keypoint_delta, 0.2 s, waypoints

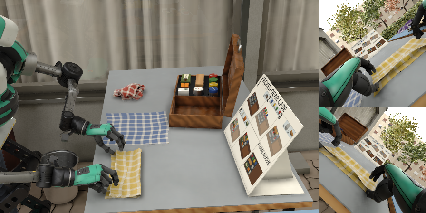R -199 852 1066, 54 83 17, 79 -56 24, 32, tips 15 23 124, 24 70 125, 7 70 125, -10 40 66, -22 39 60. L -195 850 1288, 55 83 -9, -82 55 14, 32, tips 15 -24 124, 24 -70 125, 6 -70 125, -10 -40 66, -22 -39 60. Base. Camera 1702, -1 46 89, 100 3 0

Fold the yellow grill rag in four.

R500500500496502499503497501t500500500i500500500m500500500r500500500l501500500 L500505500496502500503497499t500500500i500500500m500500500r500500500l500500499 B500500500
